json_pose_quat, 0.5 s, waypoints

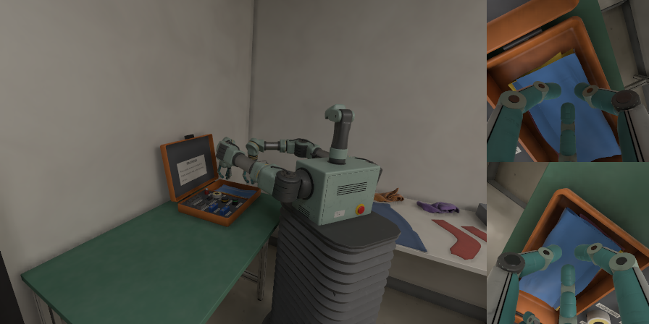R 584 107 108, 13 -3 -99, -70 70 -11, 18, tips 0 -17 147, 15 9 147, -15 9 147. L 713 232 109, 26 -4 -97, 69 -69 21, 19, tips 0 17 147, 15 -9 146, -15 -9 147. Base. Camera -607 678 622, 88 -38 -28, -39 -92 4
{"right": {"position": [0.584, 0.107, 0.108], "rotation": [0.054, -0.383, 0.921, -0.038], "gripper": 0.018, "thumb": [0.000, -0.017, 0.147], "index": [0.015, 0.009, 0.147], "middle": [-0.015, 0.009, 0.147]}, "left": {"position": [0.713, 0.232, 0.109], "rotation": [0.069, 0.913, 0.386, 0.113], "gripper": 0.019, "thumb": [0.000, 0.017, 0.147], "index": [0.015, -0.009, 0.146], "middle": [-0.015, -0.009, 0.147]}, "base": [0.000, 0.000, 0.000]}

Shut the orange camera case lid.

{"right": {"position": [0.580, 0.112, 0.186], "rotation": [0.046, -0.386, 0.921, -0.020], "thumb": [0.000, -0.016, 0.147], "middle": [-0.015, 0.009, 0.146]}, "left": {"position": [0.708, 0.237, 0.186], "rotation": [0.059, 0.912, 0.390, 0.110], "thumb": [0.000, 0.018, 0.147], "index": [0.015, -0.009, 0.147]}}
